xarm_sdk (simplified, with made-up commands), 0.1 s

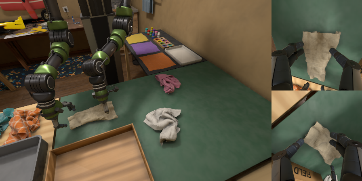R 519 -301 65, -25 18 -95, -83 46 31, 69, tips 0 -44 145, 12 43 146, -12 43 147. L 510 -101 68, -22 0 -98, 98 0 -22, 70, tips 0 44 146, 12 -43 147, -12 -43 147. Base. Camera 985 -63 600, -69 21 -70, 32 95 -4
right.set_servo_cartesian([519.3, -300.9, 65.4, 162.1, 2.1, -119.9])
right.set_gripper_position(468)
right.move_thumb(0.0, -43.8, 145.1)
right.move_index(11.5, 42.9, 146.3)
right.move_middle(-11.5, 42.6, 146.7)
left.set_servo_cartesian([509.9, -101.1, 67.5, -167.6, 0.0, 89.9])
left.set_gripper_position(471)
left.move_thumb(0.0, 44.1, 145.6)
left.move_index(11.5, -42.9, 146.6)
left.move_middle(-11.5, -42.8, 146.8)
base.move(0.0, 0.0, 0.0)

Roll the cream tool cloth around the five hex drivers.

right.set_servo_cartesian([521.2, -285.1, 67.9, 162.0, -4.1, -115.5])
right.set_gripper_position(472)
right.move_thumb(0.0, -44.1, 145.1)
right.move_index(11.5, 43.3, 146.3)
right.move_middle(-11.5, 43.0, 146.7)
left.set_servo_cartesian([511.4, -114.8, 65.7, -164.0, 0.0, 89.9])
left.set_gripper_position(476)
left.move_thumb(0.0, 44.4, 145.6)
left.move_index(11.5, -43.2, 146.6)
left.move_middle(-11.5, -43.4, 146.6)
base.move(0.0, 0.2, 0.0)
